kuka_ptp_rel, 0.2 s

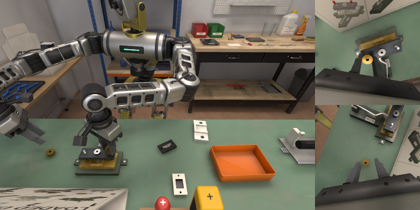R joints 83 36 -74 62 -78 98 -108, 532 -209 969, -18 34 -92, 71 69 12, 42. L joints 82 12 -76 70 -101 99 35, 517 35 947, 0 0 -100, -36 -93 0, 29. Torso joints 397. Base. Camera 811 259 1384, -78 -15 -60, -19 98 0

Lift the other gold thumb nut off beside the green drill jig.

L: PTP_REL {A1 -0.61, A2 -0.12, A3 1.04, A4 0.03, A5 -0.92, A6 0.60, A7 23.50}
L: GRIP(0.0)
